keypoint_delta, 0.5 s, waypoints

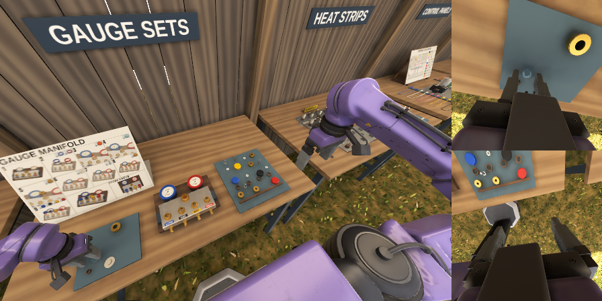R 281 370 317, 0 100 0, 92 0 40, 94. L -456 613 93, 0 100 0, 87 0 49, 32. Base. Camera 644, 0 72 70, 100 0 0

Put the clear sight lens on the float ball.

R500500500 L501515500501500499500500500 B500500500
